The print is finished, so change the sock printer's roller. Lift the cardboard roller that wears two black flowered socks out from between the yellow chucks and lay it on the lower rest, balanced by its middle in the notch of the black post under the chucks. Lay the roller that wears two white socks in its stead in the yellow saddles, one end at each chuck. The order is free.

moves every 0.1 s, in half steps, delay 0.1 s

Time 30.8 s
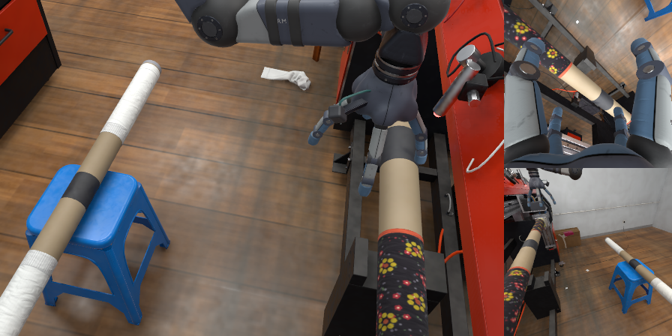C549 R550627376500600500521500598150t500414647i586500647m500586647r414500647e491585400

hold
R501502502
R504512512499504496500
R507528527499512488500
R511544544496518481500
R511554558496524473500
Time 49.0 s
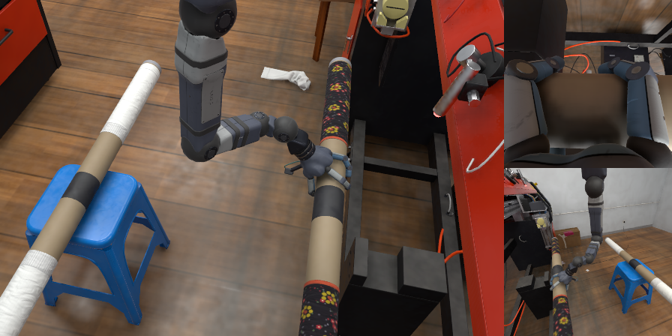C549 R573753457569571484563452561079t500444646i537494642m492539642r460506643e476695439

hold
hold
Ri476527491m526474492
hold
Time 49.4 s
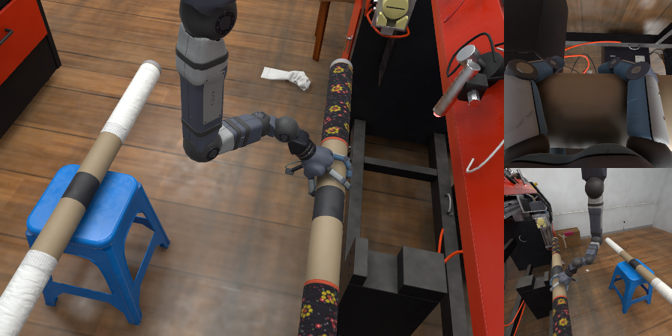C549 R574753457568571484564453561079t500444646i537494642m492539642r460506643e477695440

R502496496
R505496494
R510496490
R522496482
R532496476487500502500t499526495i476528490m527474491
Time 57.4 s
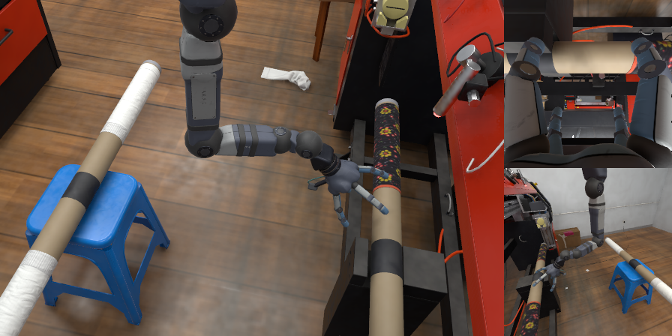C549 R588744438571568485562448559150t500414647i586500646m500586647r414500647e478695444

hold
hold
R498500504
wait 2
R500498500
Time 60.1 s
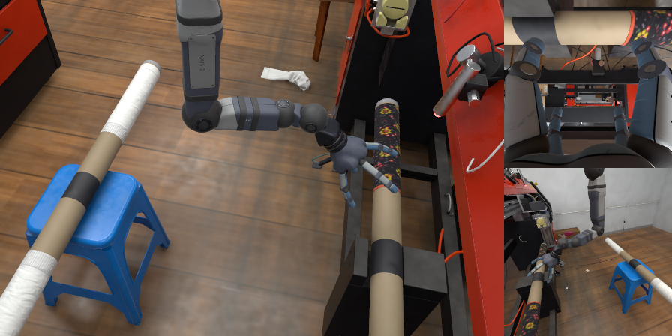C549 R587722438572568485562448559150t500414647i586500646m500586647r414500647e476673444

B458506500
B449508500
B446508500
B451507500
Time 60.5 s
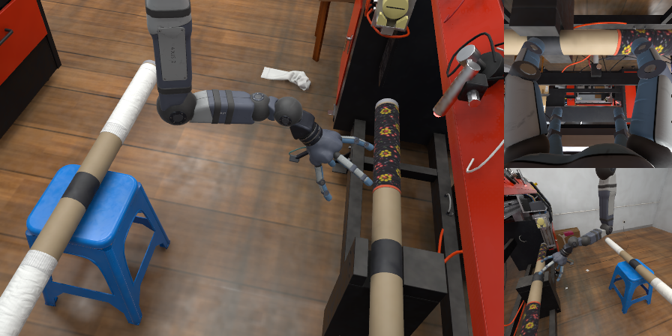C549 R567722446571568485562449559150t500414647i586500646m500586647r414500647e457673451

B461505500
B476503500
hold
hold
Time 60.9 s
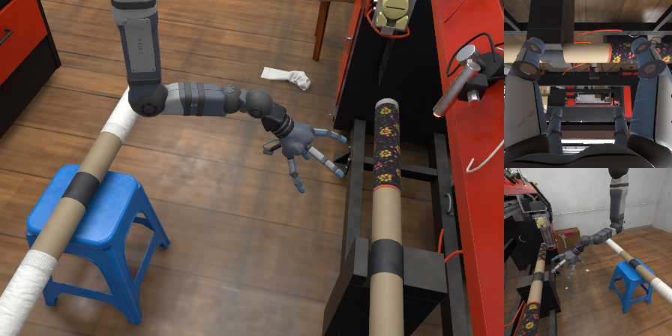C549 R555722450571568485562449559150t500414647i586500646m500586647r414500647e446673455

hold
hold
hold
hold
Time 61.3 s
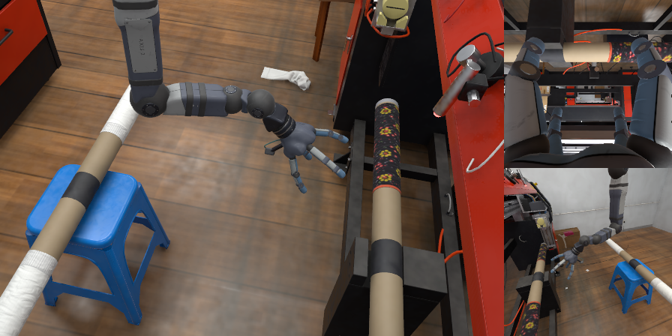C549 R557722449571568485562448559150t500414647i586500646m500586647r414500647e446673455

R497502499
R488512496499500503500
R463532489498500508500
R429558481497500517500
R390582474497500524500
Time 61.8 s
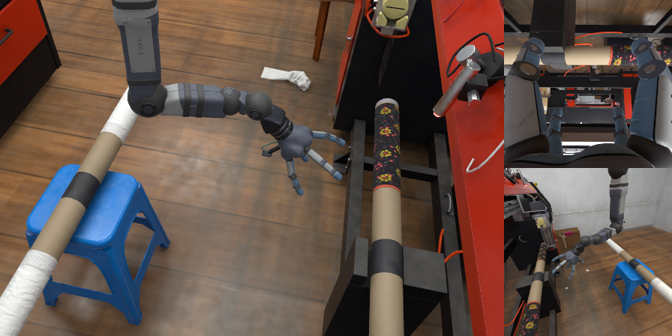C549 R551727448569571484564452560150t500414647i586500646m500586647r414500647e441673454

R356600471497500531500
R321608473499500537500
R288610481501500543500
R257602493503500547500
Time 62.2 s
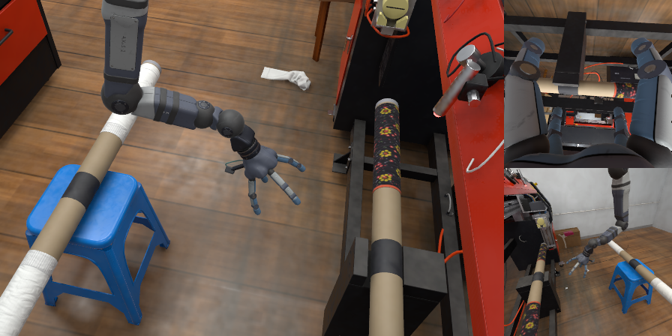C549 R518748442549585483574469560150t500414647i586500646m500586647r414500647e422668455

R235588508505502550500
R221566525508502550500e393438518
R218542539512504550500
R226518560516506547500
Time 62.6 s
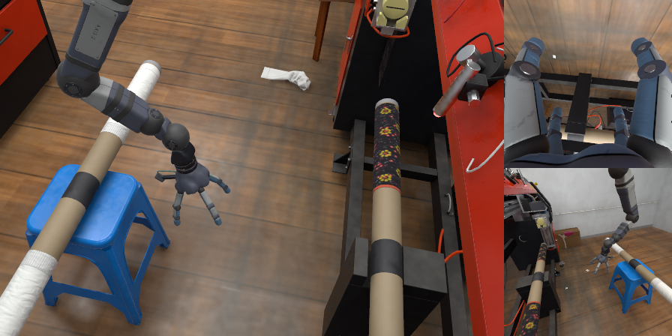C549 R459766445516598487581494559150t500414647i586500646m500586647r414500647e399655459

R246496568515504543500
R275478575514504539500
R310466573516506533500
R350464565514506527500
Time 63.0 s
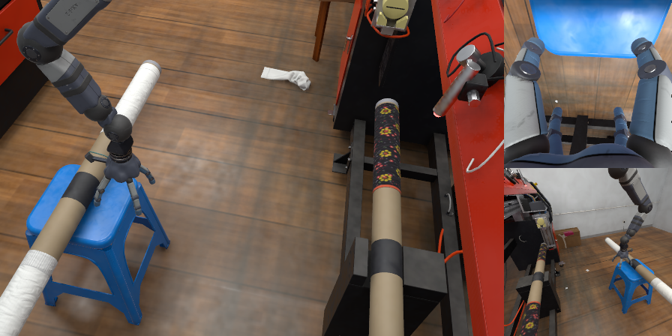C549 R406764460486599498582513556150t500414647i586500646m500586647r414500647e385640468

R390468549511504519500
R436478534506502513500
R473490514505500507500
R494498502
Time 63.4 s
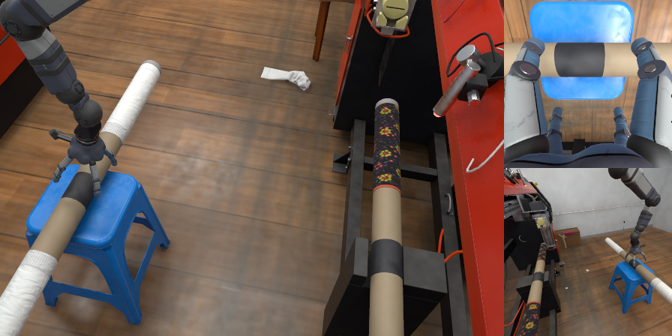C549 R385758470474596505581519555150t500414647i586500646m500586647r414500647e381634471

hold
hold
hold
hold
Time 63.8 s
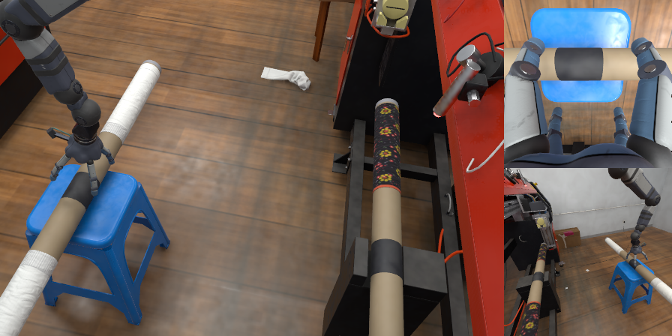C549 R385758470473596506581519555150t500414647i586500646m500586647r414500647e381634470

hold
R503500501
hold
hold
hold
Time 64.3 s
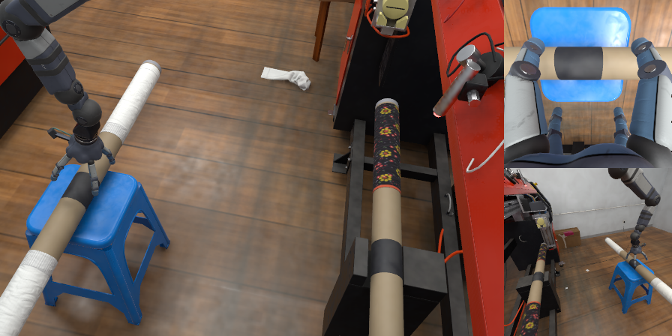C549 R385758470473596506581519555150t500414647i586500646m500586647r414500647e381634470

R497508499499500498500t500503500i497500500m500497500r503500500
R494518502498500497500t500505500i494500500m500495500r505500500
R488532504497500492500t500505500m500495500r505500500
R482546505496500488500t500502500i496500501m500496501r504500501
R480560506498500487500t500512503i481500504m500481504r519500504
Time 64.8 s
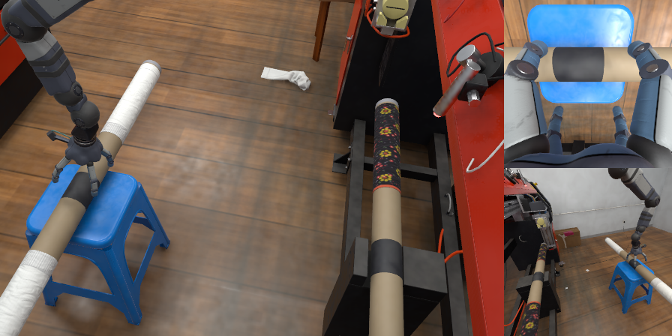C549 R383763470477597504582517555146t500419647i580500647m500581647r419500647e384638471

R482570505499500491500t500501500i500501500m500499500r501500500
R485570503499500496500t500505501i491500501m500492501r508500501
R489566502t500495498i509500497m500508497r492500497
R489552502i507500498
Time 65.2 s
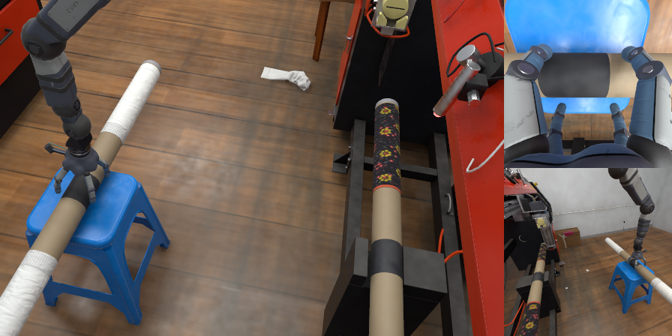C549 R380777471483599503583512555132t500424648i572500648m500572649r428500649e395651468

R491540501m500507498
R491528501
R496520501i501500500
hold
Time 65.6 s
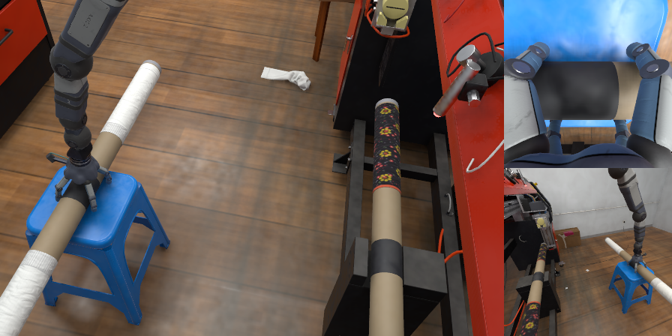C549 R379786471483599503583512555143t500420647i579500647m500579647r421500647e406659466

hold
R498500501
hold
hold
